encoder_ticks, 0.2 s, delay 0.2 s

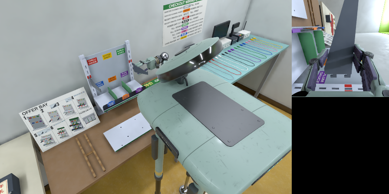R joints 51 61 -31 76 -46 106 -138, 710 -87 321, -10 99 -4, 4 4 100, 62. Torso joints 617. Base. Camera -247 383 983, 66 -35 -66, -51 -86 -5
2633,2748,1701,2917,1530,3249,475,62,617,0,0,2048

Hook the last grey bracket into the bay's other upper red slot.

2596,2773,1712,2830,1519,3251,409,51,617,0,0,2048
